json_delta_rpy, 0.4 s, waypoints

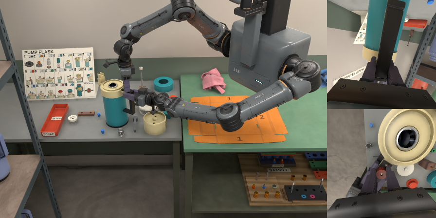R 488 -418 985, 0 -1 -100, -42 -91 1, 25. L 486 -415 951, 37 -93 -8, 93 37 0, 29. Base. Camera 1207 895 1876, -48 -67 -57, -80 60 -3

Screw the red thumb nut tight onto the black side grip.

{"right": {"position": {"x": -1.7, "y": 0.8, "z": 0.5}, "rotation": {"roll": 0.4, "pitch": 0.2, "yaw": -53.3}, "grip": 0.17}, "left": {"position": {"x": 0.4, "y": -0.6, "z": 0.0}, "rotation": {"roll": 0.0, "pitch": 0.0, "yaw": 0.1}, "grip": 0.22}, "base": {"forward": -0.1, "left": 0.1, "turn_left": 0.0}}
